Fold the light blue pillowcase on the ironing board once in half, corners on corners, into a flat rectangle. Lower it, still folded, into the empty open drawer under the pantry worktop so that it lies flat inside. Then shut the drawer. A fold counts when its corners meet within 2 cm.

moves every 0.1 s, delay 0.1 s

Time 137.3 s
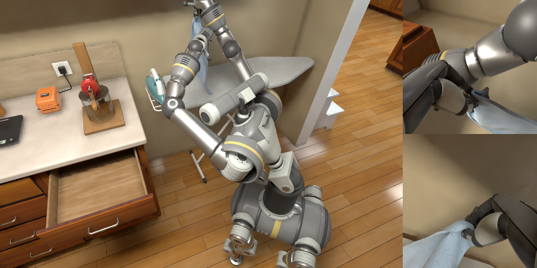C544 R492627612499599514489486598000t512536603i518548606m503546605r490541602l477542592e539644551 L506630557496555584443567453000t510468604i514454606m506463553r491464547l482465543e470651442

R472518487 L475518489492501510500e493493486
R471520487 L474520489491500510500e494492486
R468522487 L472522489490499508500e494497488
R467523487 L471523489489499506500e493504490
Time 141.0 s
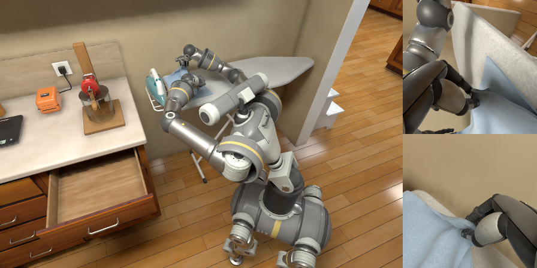C544 R471700607496599510463489592000t513536603i518548606m503546605r490541602l477542592e551690563 L495703556475575562410505457000t512469604i514455606m506463553r491464547l482465543e467673444

R521523511499496500500 L517520508500504500500
R518521509499497500500 L514519507500503500500e507510509
R514518507500498500500 L512517506500502500500e506508507
R511515506500498500500 L509513505501502500500e505508506
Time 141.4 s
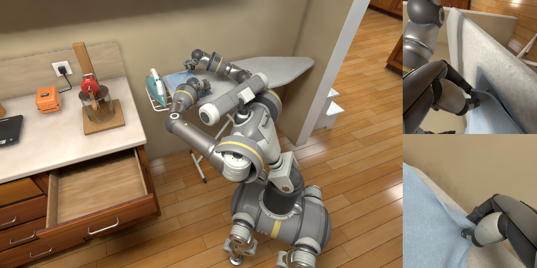C544 R481711612495599509458490590000t513536603i518548606m503546605r490541602l477542592e566693565 L503713560478575563408505462000t512469604i514455606m506463553r491464547l482465543e471680450

R506508503 L505507502
R502503501
hold
hold
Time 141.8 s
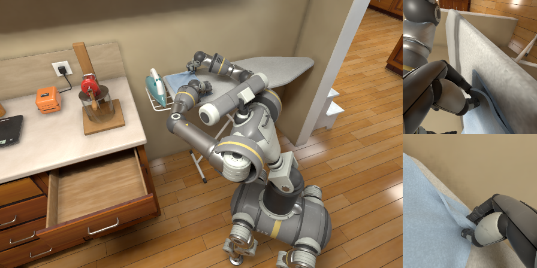C544 R482713613495599509457490590000t513536603i518548606m503546605r490541602l477542592e568694565 L504715561479574564407505463000t512469604i514455606m506463553r491464547l482465543e472681451

hold
L500500500
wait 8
Rt502513494i499490496m500498499r499503501l499502500 Lt502486495i503515493m500500501
Rt501498499i499503499m500508500r499509501l498510502 Lt501500499i500500499m500500504r500500501l500500501
Rt500479502i499517500m500518501r499524501l498522501 Lt501516501i499482500m500501508r500502506l501501504
Rt500473502i499521500m500521501r500526500l500524500 Lt501522501i499476500m500500505r500502507l501502506
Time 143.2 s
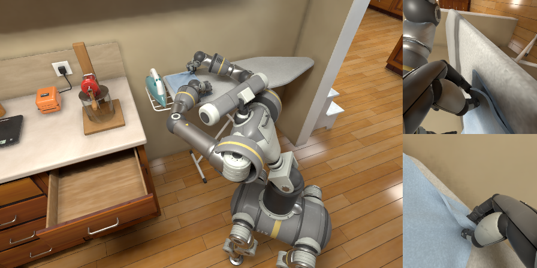C544 R482713613495599509457490590001t513536603i518549605m503549605r489546603l475548593e568694565 L504715561479574564407505463000t512469604i513453606m506463555r491464548l482465543e472681451

Rt500474501i500520499m500517500r501519499 Lt501524500i499475499
Rt500486500i500510500r501510499l501510499 Li500487499m500500502r500500504l500501503
Rt500495500i500503500l501506499 Lt500505500i500497500m500500503
Rt500499500 Li500501500l500500501
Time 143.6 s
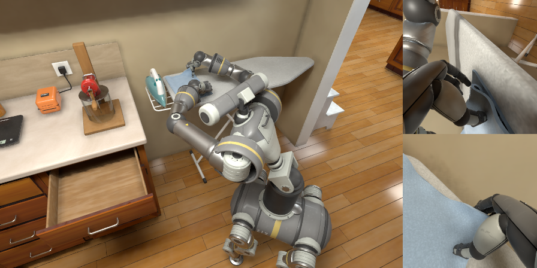C544 R482713613495599509457490590048t513509605i518570605m503569605r489569602l476570593e568694565 L504715561479574564407505463035t513493604i513429605m506463560r491466555l482467549e472681451

Lt500498500
hold
Lt500499500
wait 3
R499500503
R496499509
